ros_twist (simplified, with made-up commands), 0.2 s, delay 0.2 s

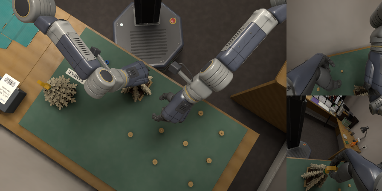R 463 -94 262, 0 0 -100, -41 91 -1, 12, tips 14 31 125, 24 55 126, 7 61 126, -10 40 66, -22 39 59. L 589 -24 327, -16 -40 -90, -89 46 -4, 30, tips 15 -16 125, 15 -78 126, 6 -44 74, -10 -40 66, -21 -39 60. Base. Camera 651 -78 1173, -12 1 -99, 7 100 0

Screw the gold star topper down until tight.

right_twist: {linear: {x: -0.001, y: 0.000, z: -0.002}, angular: {x: -0.01, y: -0.04, z: -1.83}}
right_gripper: {position: 0.000}
right_thumb: {thumb_x: 0.010, thumb_y: 0.100, thumb_z: -0.042}
right_index: {index_x: -0.012, index_y: -0.035, index_z: -0.019}
right_middle: {middle_x: -0.003, middle_y: -0.043, middle_z: -0.021}
right_ring: {ring_x: -0.001, ring_y: 0.000, ring_z: -0.014}
right_little: {little_x: 0.004, little_y: 0.000, little_z: -0.013}
left_twist: {linear: {x: 0.000, y: 0.000, z: 0.000}, angular: {x: 0.00, y: 0.00, z: 0.00}}
left_gripper: {position: 0.030}
left_thumb: {thumb_x: 0.000, thumb_y: 0.000, thumb_z: 0.000}
left_index: {index_x: 0.000, index_y: 0.000, index_z: 0.000}
left_middle: {middle_x: 0.000, middle_y: 0.000, middle_z: 0.000}
left_ring: {ring_x: 0.000, ring_y: 0.000, ring_z: 0.000}
left_little: {little_x: 0.000, little_y: 0.000, little_z: 0.000}
cmd_vel: {linear: {x: 0.000, y: 0.000}, angular: {z: 0.00}}
